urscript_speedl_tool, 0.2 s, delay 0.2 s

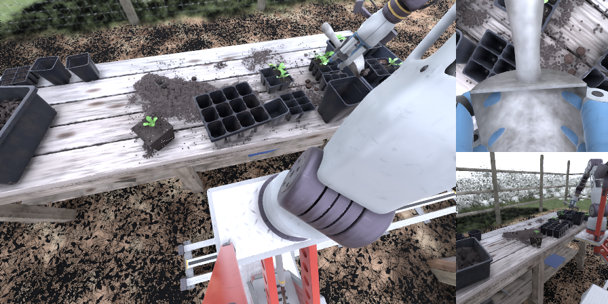R 391 348 525, -23 95 20, 63 -1 77, 8, tips 19 -16 144, 18 8 141, -18 11 141, -18 -10 140. Base. Camera 1470, 0 90 43, 100 0 0

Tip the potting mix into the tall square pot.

speedl(in_tool([0.042, -0.035, -0.038, -0.06, -1.25, -0.27]), a=5)
rq_move(255)
set_thumb([0.000, 0.000, 0.000])
set_index([0.000, 0.000, 0.000])
set_middle([0.000, 0.000, 0.000])
set_ring([0.000, 0.000, 0.000])
set_base([0.000, 0.000, 0.00])
